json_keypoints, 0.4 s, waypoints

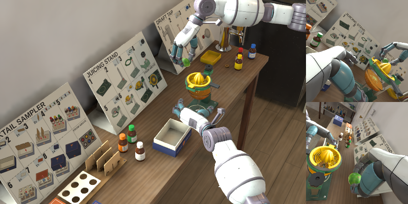R 773 -315 210, -2 0 -100, 60 80 -1, 34, tips 22 28 153, 34 82 154, 9 82 154. L 668 -121 121, 7 -96 -29, -100 -7 0, 106, tips 21 6 153, 33 -121 154, 9 -121 154. Base. Camera 423 1129 1163, 26 -74 -63, -95 -33 0
{"right": {"points": [775.1, -314.9, 329.9, 756.8, -336.3, 210.2, 789.3, -292.9, 209.7], "thumb": [22.4, 27.7, 153.0], "index": [33.7, 82.4, 153.9], "middle": [9.3, 82.2, 154.0]}, "left": {"points": [659.9, -6.6, 155.9, 605.3, -125.9, 121.7, 731.2, -116.5, 121.1], "thumb": [21.0, 5.6, 153.3], "index": [33.5, -120.7, 154.4], "middle": [9.4, -121.3, 154.3]}, "base": [0.0, 0.0, 0.000]}

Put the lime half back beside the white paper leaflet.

{"right": {"points": [810.6, -352.9, 191.2, 795.8, -367.6, 71.4, 822.7, -339.4, 70.9], "thumb": [23.6, 52.0, 147.0], "index": [32.2, 72.0, 151.2], "middle": [8.7, 70.1, 149.5]}, "left": {"points": [659.4, -6.4, 154.5, 604.2, -125.7, 120.4, 731.1, -116.3, 119.6], "thumb": [21.0, 5.8, 153.2], "index": [33.6, -120.7, 154.4], "middle": [9.1, -121.9, 154.7]}, "base": [-0.1, 0.0, 0.000]}
